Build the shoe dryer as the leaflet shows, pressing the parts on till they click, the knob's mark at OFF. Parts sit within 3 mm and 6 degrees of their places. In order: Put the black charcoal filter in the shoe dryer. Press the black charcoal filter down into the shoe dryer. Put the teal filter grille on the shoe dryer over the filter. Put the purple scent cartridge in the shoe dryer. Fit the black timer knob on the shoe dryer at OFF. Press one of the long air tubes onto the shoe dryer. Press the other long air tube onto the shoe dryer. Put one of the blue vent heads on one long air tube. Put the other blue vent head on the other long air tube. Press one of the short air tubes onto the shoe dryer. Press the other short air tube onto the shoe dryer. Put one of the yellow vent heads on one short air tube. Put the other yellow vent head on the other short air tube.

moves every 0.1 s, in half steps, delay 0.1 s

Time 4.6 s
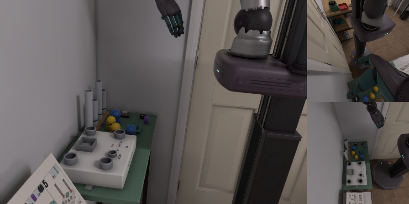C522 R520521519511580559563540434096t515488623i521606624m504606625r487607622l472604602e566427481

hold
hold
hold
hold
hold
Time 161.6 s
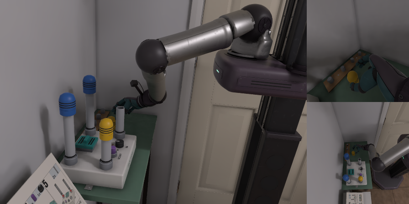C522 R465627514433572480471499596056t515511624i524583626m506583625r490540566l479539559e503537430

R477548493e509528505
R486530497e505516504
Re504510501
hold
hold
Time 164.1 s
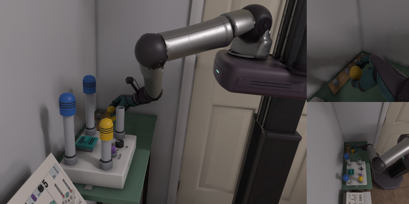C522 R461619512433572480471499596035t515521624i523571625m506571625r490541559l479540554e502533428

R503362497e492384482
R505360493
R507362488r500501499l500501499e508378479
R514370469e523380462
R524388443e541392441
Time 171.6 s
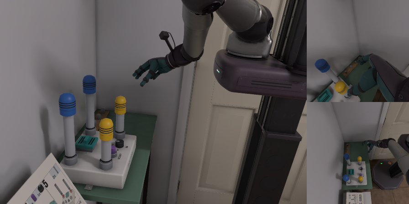C522 R492572484434573480471500596090t515494624i524599626m506599625r490540566l478539560e526491394

hold
R503500503
hold
hold
hold
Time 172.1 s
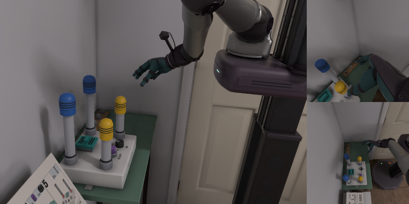C522 R492572484434573480471500596090t515494624i524599626m506599625r490540566l478539560e526492394

hold
hold
hold
hold
hold
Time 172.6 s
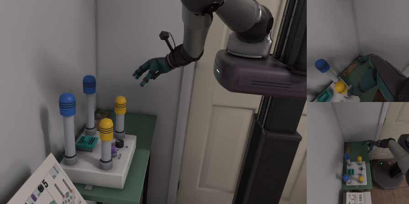C522 R492572484434573480471500596090t515494624i524599626m506599625r490540566l478539560e526492394

hold
hold
hold
hold
hold
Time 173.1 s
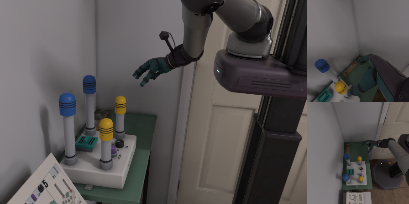C522 R492572484434573480471500596090t515494624i524599626m506599625r490540566l478539560e526492394

hold
hold
hold
hold
hold
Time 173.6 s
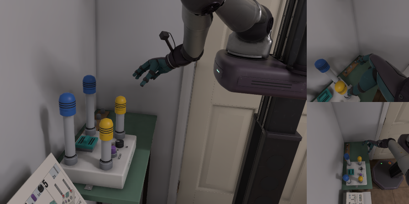C522 R492572484434573480471500596090t515494624i524599626m506599625r490540566l478539560e526492394

done
